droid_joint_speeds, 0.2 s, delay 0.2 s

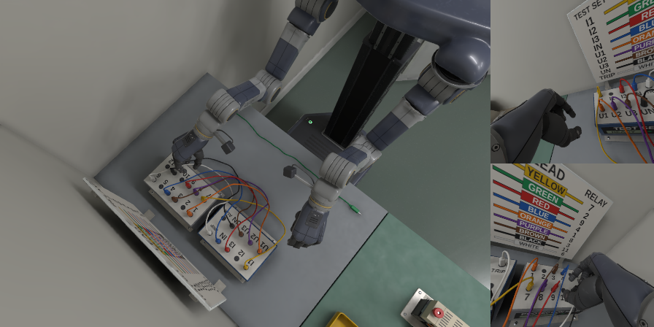R joints -1 53 -8 78 -10 -84 31, 682 -179 189, 24 8 -97, 90 -38 19, 9, tips 15 30 124, 15 64 125, 6 44 75, -10 40 67, -21 39 59. L joints -11 45 4 92 -19 -89 26, 626 172 188, 25 -8 -97, -89 -41 -19, 9, tips 15 -30 124, 15 -64 125, 7 -43 74, -10 -40 66, -21 -39 59. Torso joints 615. Base. Camera 765 182 1082, -22 -26 -94, -68 73 -5

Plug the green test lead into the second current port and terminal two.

[0.27, -0.28, -0.20, 0.70, -0.13, -0.50, -0.68, 0.90, 0.000, 0.000, 0.000, 0.000, 0.000, 0.000, 0.000, 0.000, 0.000, 0.000, 0.000, 0.000, 0.000, 0.000, 0.000, 0.08, -0.19, -0.25, 0.50, -0.24, -0.49, -0.59, 0.90, 0.000, 0.000, 0.000, 0.000, 0.000, 0.000, 0.000, 0.000, 0.000, 0.000, 0.000, 0.000, 0.000, 0.000, 0.000, 0.000, 0.000, 0.000, 0.00]
